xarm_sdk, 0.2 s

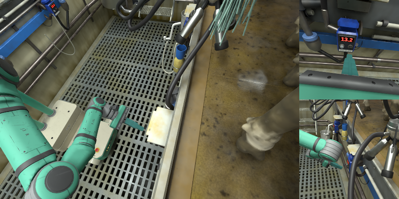R 529 75 810, 83 -5 -55, -7 -100 0, 0. Camera 691 -105 1571, -20 43 -88, 95 29 -7
arm.set_servo_cartesian([529.1, 74.9, 809.6, -179.7, -56.4, -4.0])
arm.set_gripper_position(0)

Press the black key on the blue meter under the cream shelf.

arm.set_servo_cartesian([528.5, 71.7, 808.6, -179.7, -56.4, -4.5])
